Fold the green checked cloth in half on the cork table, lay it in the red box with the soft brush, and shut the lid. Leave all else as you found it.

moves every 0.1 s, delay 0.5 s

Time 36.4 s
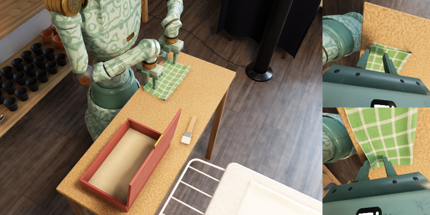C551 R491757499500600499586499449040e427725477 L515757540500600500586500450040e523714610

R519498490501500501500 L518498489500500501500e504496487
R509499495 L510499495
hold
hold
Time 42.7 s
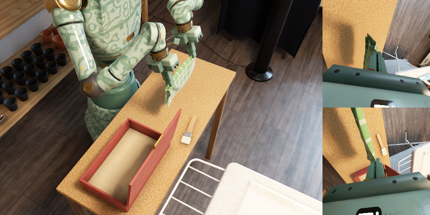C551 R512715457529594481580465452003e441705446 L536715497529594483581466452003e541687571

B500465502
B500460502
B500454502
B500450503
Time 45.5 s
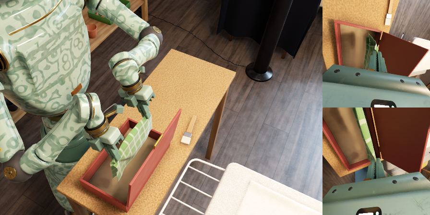C551 R468715377530594483582465455003e397705364 L491715418530594484582466455003e493687492

hold
R505512494 L505512495
R511525488499500499500 L511524488499500499500
R514533485499500498500 L514533485499500498500
R512536486e494525537 L513536486499501497500
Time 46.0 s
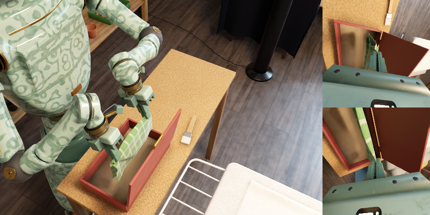C551 R468715377530594483582465455003e397705364 L491715418530594484582466455003e493688492

R504538492e489521532 L505538492499501499500
R495539499500500501500e485518528 L495538499
R484536507502500504500e482514519 L483535507502500504500
R474532514504500508500e480509509 L474532514504500508500
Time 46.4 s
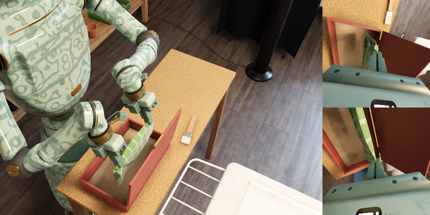C551 R471722373531593482582464455003e396710369 L494722414531594484582465455003e490691491

R470530516506500511500e481505502 L470530516506500511500
R470528516507500512500e484503499 L470528516506500512500
R472526515507500512500e488501497 L472526515507500513500
R477522513506500512500 L476522513507500512500
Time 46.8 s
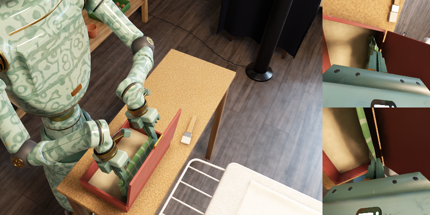C551 R470740372529594484583467454003e390721385 L493740413529594484582467454003e484700492

R482517510505500510500 L482517510505500510500
R487512507504500507500 L487512507504500507500
R493506504503500504500 L493507505503500504500
R497503502502500503519 L496503502501500503519
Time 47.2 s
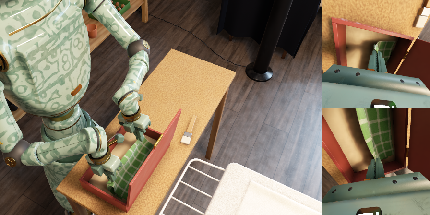C551 R459751378515599492586483452003e384722386 L482751419515599492586483452003e480704495

R499501501 L499501501
hold
hold
hold
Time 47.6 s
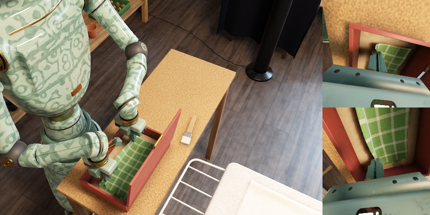C551 R452758382501600499588498452003e382722385 L474759423501600500588499452003e477707495

hold
hold
R501484499498500497503 L501484499500500500503
R503468497496500493513 L503467500500499500508
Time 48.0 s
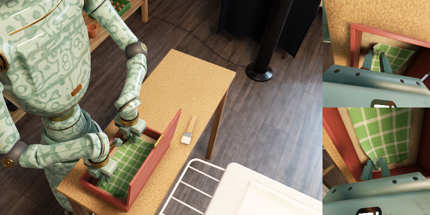C551 R452758382500600500588500452022e382722384 L474759423500600500588500452022e477707495

R501460491496500491500 L510460504501497500500
R497461483496500492529 L519462509501497500506
R491473472497500494500e487490478 L530475516500496500500
R485486464498500497539 L539490522500496500504
R482493462499500498500 L543498525500496500500e509497524
R483494463499500498515 L544501524500496500504e506499521
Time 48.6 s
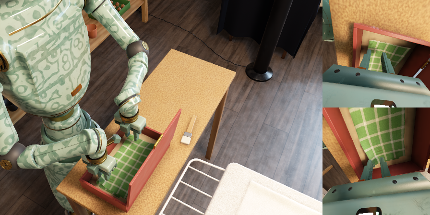C551 R452750381507600496587492452022e381720379 L475750423500600500588500453030e482703495

R484495467 L545505520501496500500
R486496471499500499513 L547507515501496500500
R489497476 L548510509500497499500
R491498480499500499511e496502503 L548513505500498499500
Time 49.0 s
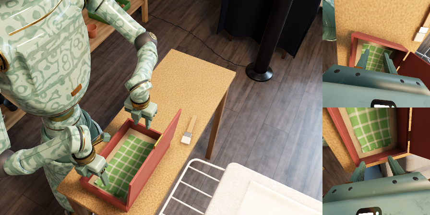C551 R449740370514599492586484452066e376717373 L487741429500600500590500457040e488698501

R493498485499500499500 L546515502500498499500
R494498489499501499505 L543515499500498499503
R496498491 L534511498
R497499494499500500500 L522508498499499499500
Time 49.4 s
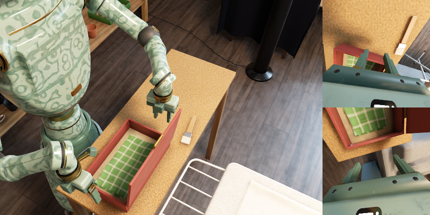C551 R441738354517598492586481453094e368716370 L510744438499600501593501463044e491697507

L511504499
hold
hold
hold
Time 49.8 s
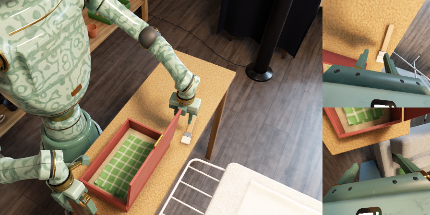C551 R439737348518598491586479452110e367716372 L527750439499600501594501466045e492694501

hold
hold
L500513501
L500526502
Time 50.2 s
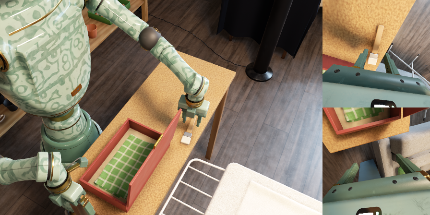C551 R438737347518598490586479453110e367716371 L534752439500600500594500467047e492692498

L499528502
L500522501
L500513500
L500505500
hold
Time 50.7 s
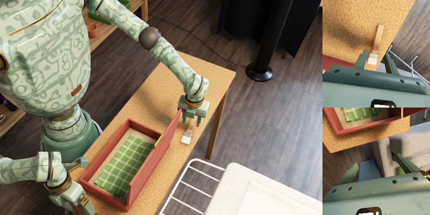C551 R438737347518598490586479453110e367716371 L534754439500600500594500467047e492693497

hold
L500499500500500500460
L499499500500500500460
L499499500500500500465
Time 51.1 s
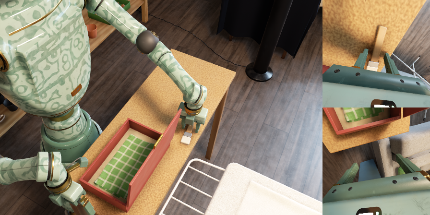C551 R438737347518598490586479453110e367716371 L534764439500600500594500467047e489694495

hold
hold
hold
hold
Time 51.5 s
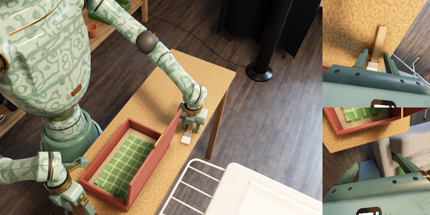C551 R438737347518598490586479453110e367716371 L534764439500600500594500467035e489694495

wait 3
L487487505
L473475510500501500500
L464469514500502500500
L460466514500502501500
L457467509500502501500
L455469502501503501500
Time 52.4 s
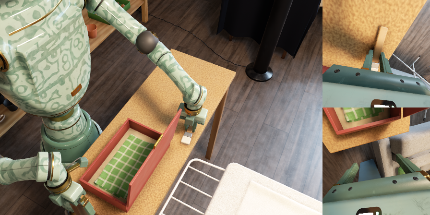C551 R438737347518598490586479453110e367716371 L533764439500600500594500467020e489694495

L455477487501503501500
L457485473500503501500
L460493463500503501500
L463497458500503501500
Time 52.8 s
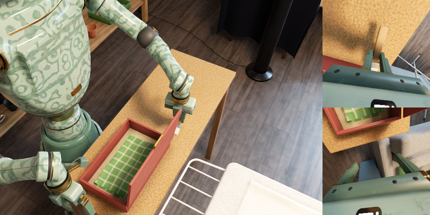C551 R438737347518598490586479453110e367716371 L517750445501600499593498464020e490700513

L464499457500504501500
L465500457500504500500e482500457
L466506458499503500500
L468514461499503500500
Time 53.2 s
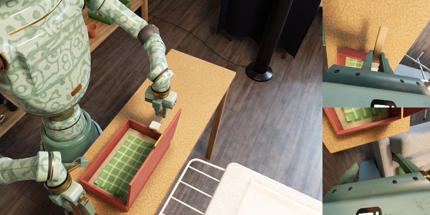C551 R438737347518598490586479453110e367716371 L501742439501600500592499461020e490699510

L477530470
L486542481499502500500
L493540491
L497531496499501499500
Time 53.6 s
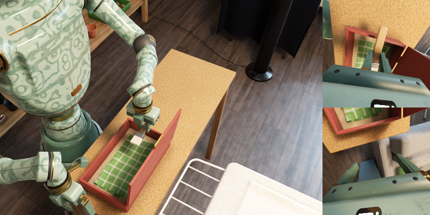C551 R438737347518598490586479453110e367716371 L485741421500600501590500456020e485698491

L500518499
L501508501499500500516
hold
L500500501500500500500
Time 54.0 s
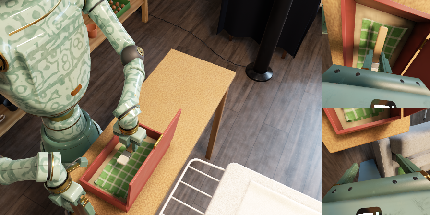C551 R438737347518598490586479453110e367716371 L475753407499600501588501453020e474701479

hold
hold
hold
L500482500500500499500
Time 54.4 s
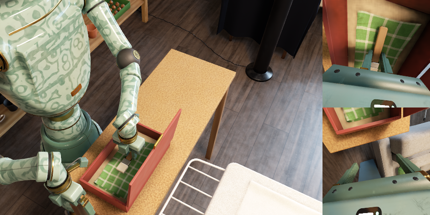C551 R438737347518598490586479453110e367716371 L474762406500600500588500452036e471702478

L501464499499500498500
L502452498498500497500
L504449496499500497504
L507446492499500497500
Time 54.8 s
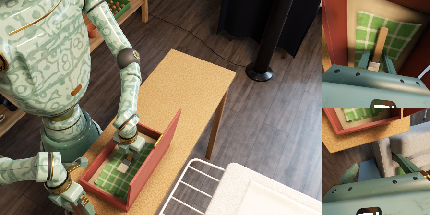C551 R438737347518598490586479453110e367716371 L474762406500600500588500452036e471703478

L508447489498500497503
L509448487498500496500
L510448487498500496503
L510448487498500496500
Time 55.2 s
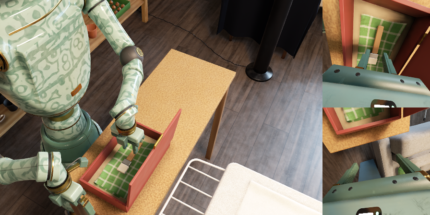C551 R438737347518598490586479453110e367716371 L475744405504600498588495452040e476698478

L510448487498500496500e512457486
L512449486499500496500e509455487
L514451485498500497504e506454488
L520460481498500497500e498462486
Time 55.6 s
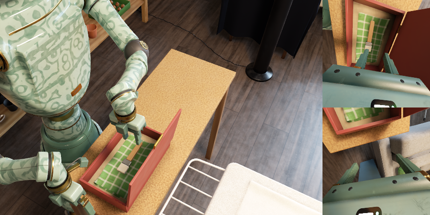C551 R438737347518598490586479453110e367716371 L479724400509599495587490452046e480689474

L528469477498500497500
L527483478
L522493483499501498500
L513498491
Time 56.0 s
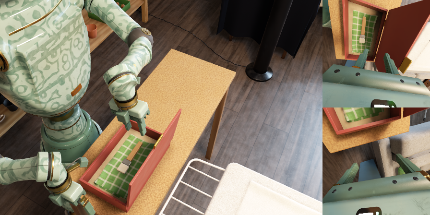C551 R438737347518598490586479453110e367716371 L485699393515599492587483453050e485666466

hold
hold
hold
hold
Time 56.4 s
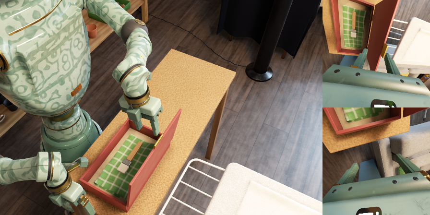C551 R438737347518598490586479453110e367716371 L495690385517598491586481453050e481657460

hold
L500501501
hold
hold
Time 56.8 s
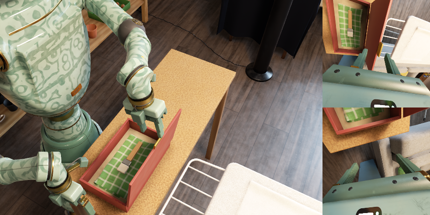C551 R438737347518598490586479453110e367716371 L497690384518598490585479452050e479656458

hold
L503514499500499500500
L506529499
L503534500
L497528503
L486515509
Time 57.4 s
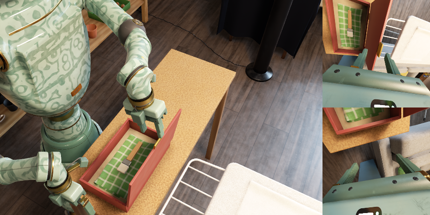C551 R438737347518598490586479453110e367716371 L497690384518598490585479452050e479656458

L474503515
L463499520500499500500
L457502523
L455507524
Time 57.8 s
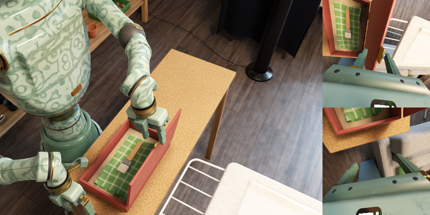C551 R438737347518598490586479453110e367716371 L498700383518598490586479453050e479661459

L455513524
L457519523
L459524522
L462530520
